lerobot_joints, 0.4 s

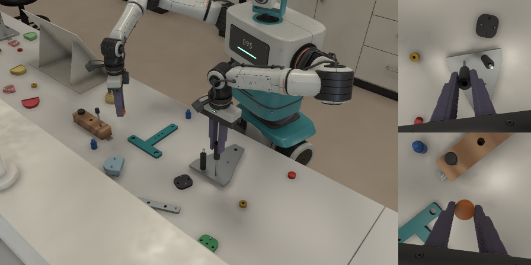R joints 111 37 -123 84 -70 73 -111, 530 -250 91, 0 0 -100, -51 -86 0, 34. L joints 123 43 -117 118 109 -76 82, 389 175 149, 0 -1 -100, 26 -97 1, 20. Torso joints 387. Base. Camera 969 930 966, -44 -65 -62, -83 55 1
{"right_j1.pos": 111.0, "right_j2.pos": 37.2, "right_j3.pos": -123.3, "right_j4.pos": 83.8, "right_j5.pos": -70.4, "right_j6.pos": 72.7, "right_j7.pos": -111.0, "right_grip.pos": 27, "left_j1.pos": 122.5, "left_j2.pos": 42.8, "left_j3.pos": -117.2, "left_j4.pos": 117.7, "left_j5.pos": 109.3, "left_j6.pos": -76.0, "left_j7.pos": 82.0, "left_grip.pos": 15, "t1.pos": 386.8, "forward.pos": 0.0, "left.pos": 0.0, "turn_left.pos": 0.0}

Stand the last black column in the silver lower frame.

{"right_j1.pos": 111.0, "right_j2.pos": 37.1, "right_j3.pos": -123.3, "right_j4.pos": 83.7, "right_j5.pos": -70.3, "right_j6.pos": 72.8, "right_j7.pos": -111.0, "right_grip.pos": 0, "left_j1.pos": 121.8, "left_j2.pos": 42.9, "left_j3.pos": -117.4, "left_j4.pos": 117.9, "left_j5.pos": 108.6, "left_j6.pos": -75.5, "left_j7.pos": 82.2, "left_grip.pos": 1, "t1.pos": 386.8, "forward.pos": 0.0, "left.pos": 0.0, "turn_left.pos": 0.0}
